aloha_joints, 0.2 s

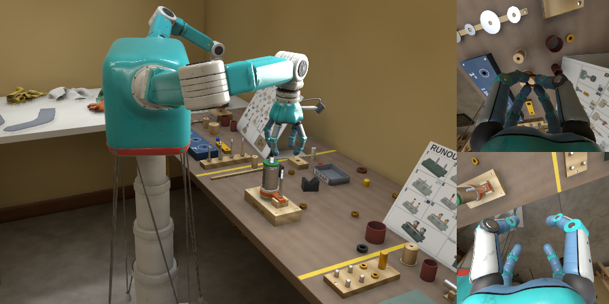R joints 77 97 -66 122 -74 88 -1, 353 -387 321, 0 1 -100, -71 -70 0, 60, tips 0 -37 123, 37 0 123, 0 36 124, -37 0 123. L joints 37 108 -69 88 -68 60 36, 297 672 175, 0 1 -100, 65 76 0, 12, tips 0 13 122, 17 0 123, 0 -13 122, -11 0 122. Torso joints 541. Base. Camera 38 -1501 771, 14 92 -38, 99 -14 3
[0.640, 1.884, -1.203, 1.532, -1.193, 1.049, 0.623, 0.09, 0.000, 0.013, 0.122, 0.017, 0.000, 0.123, 0.000, -0.013, 0.122, -0.011, 0.000, 0.122, 1.338, 1.684, -1.153, 2.137, -1.286, 1.537, -0.011, 0.47, 0.000, -0.037, 0.123, 0.037, 0.000, 0.123, 0.000, 0.036, 0.124, -0.037, 0.000, 0.123, 0.541, 0.000, 0.000, 0.000]

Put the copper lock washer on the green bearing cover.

[0.713, 1.849, -1.132, 1.607, -1.283, 1.150, 0.720, 0.00, 0.000, -0.006, 0.109, -0.011, 0.000, 0.104, 0.000, 0.014, 0.102, 0.015, 0.000, 0.102, 1.338, 1.684, -1.153, 2.137, -1.285, 1.537, -0.011, 0.47, 0.000, -0.037, 0.123, 0.036, 0.000, 0.123, 0.000, 0.036, 0.124, -0.036, 0.000, 0.123, 0.541, 0.000, 0.000, 0.000]
